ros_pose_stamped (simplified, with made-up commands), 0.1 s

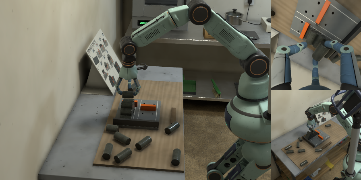R 567 48 157, 0 -16 -99, 0 99 -16, 58, tips 0 -35 145, 33 17 146, -34 17 146. Base. Camera 374 1714 993, 9 -89 -44, -99 -10 2
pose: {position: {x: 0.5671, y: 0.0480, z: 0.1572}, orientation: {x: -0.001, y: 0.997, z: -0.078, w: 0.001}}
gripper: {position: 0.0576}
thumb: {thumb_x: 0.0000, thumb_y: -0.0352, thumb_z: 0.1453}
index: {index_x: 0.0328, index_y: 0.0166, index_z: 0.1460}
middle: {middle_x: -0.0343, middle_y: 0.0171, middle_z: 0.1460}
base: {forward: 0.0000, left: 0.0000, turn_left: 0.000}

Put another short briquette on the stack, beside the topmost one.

pose: {position: {x: 0.5675, y: 0.0477, z: 0.1374}, orientation: {x: 0.004, y: 0.997, z: -0.075, w: 0.004}}
gripper: {position: 0.0424}
index: {index_x: 0.0272, index_y: 0.0159, index_z: 0.1450}
middle: {middle_x: -0.0279, middle_y: 0.0162, middle_z: 0.1447}
